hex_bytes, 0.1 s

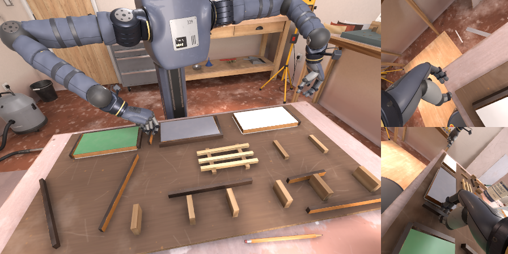R -187 439 528, 14 99 1, 99 -14 5, 5, tips 15 35 124, 24 55 125, 6 55 125, -10 43 56, -22 42 51. L 490 405 715, -43 90 -6, -89 -43 -14, 31, tips 15 -24 124, 23 -70 126, 6 -69 125, -10 -40 66, -21 -39 60. Base. Camera 482, -4 63 78, 100 6 0

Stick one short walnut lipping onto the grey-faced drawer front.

7FF7FF81C80F7FF7FAFFF8008008008008008008017E87F2800800800800800800800800800800800800AD2800800800800800800800800800800800800800800800800800800
